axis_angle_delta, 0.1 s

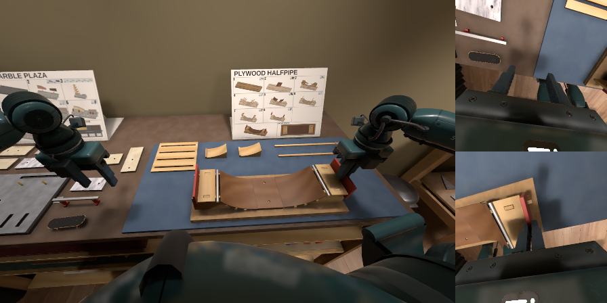R 309 -432 979, 0 0 -100, -22 -98 0, 5. L 443 238 1011, 0 -1 -100, -22 -98 1, 60. Base. Head -15 45. Camera 108 -21 1378, 68 -19 -71, -26 -96 0

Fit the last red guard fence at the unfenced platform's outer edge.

right position: 0.0 -0.1 -0.1; rotation: -0.72 0.27 -0.63 0.1; gripper: 1.8
left position: 0.0 0.0 0.0
base: 0.0 0.0 0.0
